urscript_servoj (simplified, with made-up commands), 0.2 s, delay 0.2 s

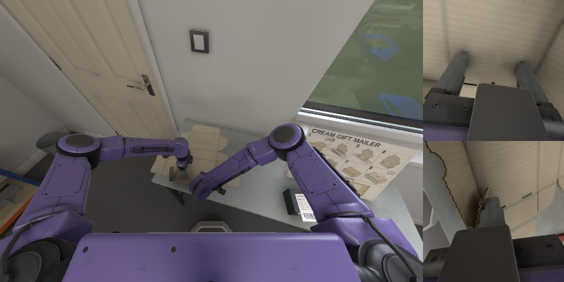R joints 83 1 53 104 -111 -84 69, 379 30 47, 47 -4 -88, 86 -18 47, 0. L joints 80 31 60 89 -83 -64 -19, 468 145 15, 0 0 -100, -98 18 0, 76. Torso joints 843. Base. Head 0 55. Camera 118 0 768, 57 0 -82, 0 -100 0
right: servoj([1.4460, 0.0123, 0.9170, 1.8106, -1.9345, -1.4747, 1.1981])
right: rq_move(255)
left: servoj([1.3963, 0.5453, 1.0429, 1.5618, -1.4410, -1.1252, -0.3328])
left: rq_move(48)
set_torso([0.843])
set_base([0.000, 0.000, 0.0000])
set_head([-0.0012, 0.9616])

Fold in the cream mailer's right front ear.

right: servoj([1.5383, 0.2099, 1.0467, 1.8851, -1.6367, -1.3337, 0.8271])
left: servoj([1.3651, 0.5294, 1.0392, 1.5262, -1.4594, -1.0962, -0.3489])
set_base([0.000, 0.000, -0.0001])
